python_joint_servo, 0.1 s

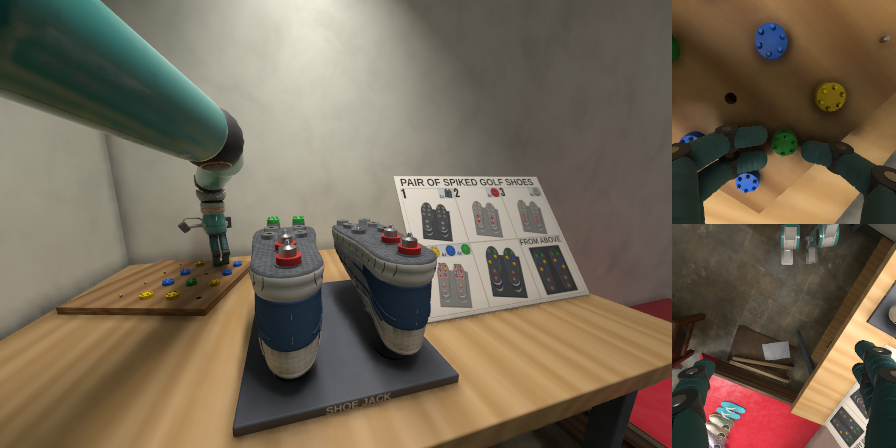R joints 106 60 -48 105 110 -114 -14, 412 -151 347, 0 0 -100, 1 100 0, 126, tips 0 -75 146, 12 74 147, -12 74 147. L joints 83 54 128 44 86 78 1, 355 738 22, 0 -1 -100, 13 99 -1, 27, tips 0 23 130, 12 -22 131, -12 -21 131. Torso joints 457. Base. Head 46 11. Camera 171 67 257, 68 70 -19, 72 -70 0
right.servo_j([1.845, 1.045, -0.845, 1.829, 1.924, -1.996, -0.250])
right.gripper.move(0.126)
right.move_thumb(0.000, -0.075, 0.146)
right.move_index(0.012, 0.074, 0.147)
right.move_middle(-0.012, 0.074, 0.147)
left.servo_j([1.448, 0.951, 2.235, 0.764, 1.509, 1.357, 0.015])
left.gripper.move(0.027)
left.move_thumb(0.000, 0.023, 0.130)
left.move_index(0.012, -0.022, 0.131)
left.move_middle(-0.012, -0.021, 0.131)
torso.move(0.457)
base.move(0.000, 0.000, 0.000)
head.move(0.798, 0.193)

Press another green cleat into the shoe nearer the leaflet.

left.servo_j([1.438, 0.951, 2.242, 0.757, 1.514, 1.352, 0.017])
left.move_index(0.012, -0.021, 0.131)
